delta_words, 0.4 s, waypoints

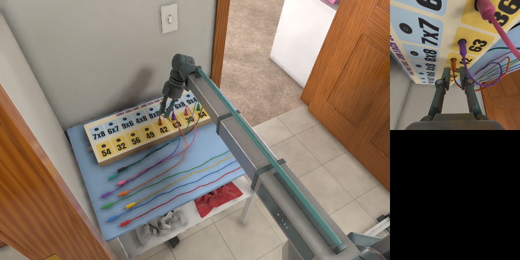R -111 937 850, -35 85 -39, 74 0 -67, 21. Base. Camera 1030, 2 78 63, 100 -2 0

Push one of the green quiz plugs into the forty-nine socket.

R right 43 up 57 near 18 tipaway 13 cw 4 tipright 13
